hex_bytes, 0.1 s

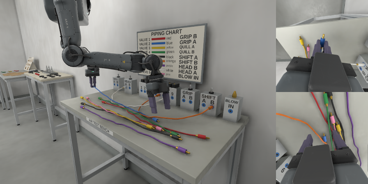R 97 270 696, 14 97 -19, -82 0 -57, 70. L -346 268 1203, -4 100 -2, 89 4 46, 14. Base. Camera 344, -1 26 96, 100 3 0

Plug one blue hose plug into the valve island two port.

8008008008008008004148447EB7FC77A82492DFEF800800800
